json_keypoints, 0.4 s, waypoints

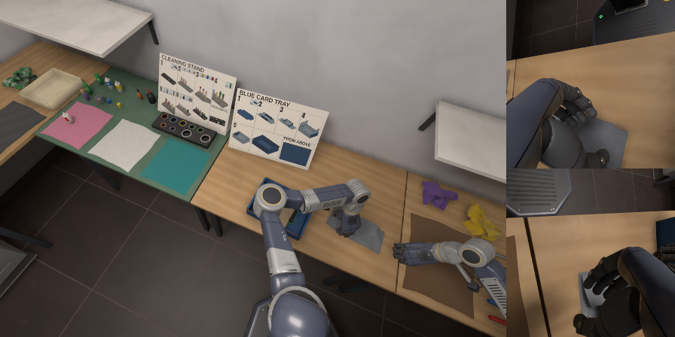R 454 -185 103, 43 -10 -89, -53 77 -35, 34, tips 15 22 124, 21 71 125, 4 71 125, -13 72 121, -28 74 109. L 482 83 76, 35 13 -93, 76 55 36, 43, tips 15 -18 124, 21 -76 125, 4 -76 125, -13 -76 122, -28 -79 109. Base. Camera 61 334 1004, 48 15 -86, 37 -93 5
{"right": {"points": [401.9, -172.3, 210.1, 468.3, -205.4, 112.0, 439.6, -163.9, 93.3], "thumb": [14.8, 22.5, 124.3], "index": [21.0, 71.2, 125.1], "middle": [4.0, 71.4, 125.2], "ring": [-12.9, 71.9, 121.5], "little": [-27.9, 74.0, 109.2]}, "left": {"points": [440.3, 68.0, 187.8, 505.5, 100.3, 87.3, 458.2, 65.8, 65.0], "thumb": [15.0, -18.0, 124.0], "index": [21.0, -75.6, 125.3], "middle": [3.8, -75.8, 125.0], "ring": [-12.7, -76.4, 121.7], "little": [-28.1, -79.1, 109.2]}, "base": [0.0, 0.0, 0.000]}

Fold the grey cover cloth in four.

{"right": {"points": [420.4, -187.7, 232.9, 470.3, -229.6, 128.2, 457.3, -175.8, 115.9], "thumb": [14.9, 21.4, 124.3], "index": [21.0, 72.3, 125.1], "middle": [4.0, 72.5, 125.2], "ring": [-12.9, 73.4, 121.5], "little": [-27.8, 75.2, 109.2]}, "left": {"points": [468.6, 39.4, 188.0, 513.9, 80.6, 79.0, 472.9, 25.7, 63.8], "thumb": [15.0, -14.2, 124.0], "index": [21.1, -80.4, 125.2], "middle": [3.7, -80.4, 125.1], "ring": [-12.7, -80.2, 121.7], "little": [-27.6, -83.1, 109.2]}, "base": [0.0, 0.2, 0.000]}
